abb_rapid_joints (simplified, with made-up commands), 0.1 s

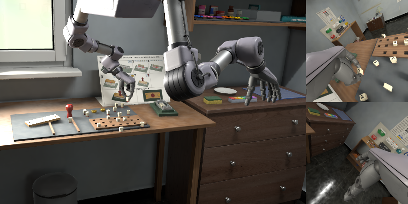R joints -19 28 129 16 -71 18, 385 -348 1072, 0 0 -100, 100 0 0, 96, tips 15 -12 123, 26 105 124, 5 106 125, -16 106 122, -40 102 103. L joints -4 39 73 88 -66 -86, 358 430 886, 3 -14 -99, -52 84 -13, 5, tips 15 -32 124, 22 -59 125, 5 -45 63, -12 -42 56, -28 -40 51. Torso joints 668. Base. Camera -688 -1052 1413, 61 74 -29, 78 -62 6
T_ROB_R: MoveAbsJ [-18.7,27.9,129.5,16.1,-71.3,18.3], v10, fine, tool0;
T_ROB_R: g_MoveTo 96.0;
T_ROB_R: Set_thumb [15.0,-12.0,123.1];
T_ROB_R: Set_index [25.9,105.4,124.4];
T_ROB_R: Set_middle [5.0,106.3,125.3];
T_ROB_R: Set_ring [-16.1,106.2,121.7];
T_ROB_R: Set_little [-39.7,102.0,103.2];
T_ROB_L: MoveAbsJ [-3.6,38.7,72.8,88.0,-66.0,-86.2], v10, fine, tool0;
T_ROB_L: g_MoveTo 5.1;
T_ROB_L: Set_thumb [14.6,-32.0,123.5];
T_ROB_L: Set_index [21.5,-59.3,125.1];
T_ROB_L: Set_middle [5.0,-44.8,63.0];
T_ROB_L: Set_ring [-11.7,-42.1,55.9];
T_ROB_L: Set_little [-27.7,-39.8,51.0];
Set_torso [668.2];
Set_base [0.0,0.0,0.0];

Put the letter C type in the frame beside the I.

T_ROB_R: MoveAbsJ [-18.7,28.2,129.5,16.3,-71.2,18.4], v20, fine, tool0;
T_ROB_L: MoveAbsJ [-1.8,33.6,75.1,80.4,-53.8,-69.7], v400, fine, tool0;
T_ROB_L: g_MoveTo 0.0;
T_ROB_L: Set_thumb [16.8,-41.5,120.7];
T_ROB_L: Set_index [20.5,-50.2,122.0];
T_ROB_L: Set_middle [5.0,-44.9,62.9];
T_ROB_L: Set_ring [-11.6,-42.1,55.9];
T_ROB_L: Set_little [-27.5,-39.9,50.9];
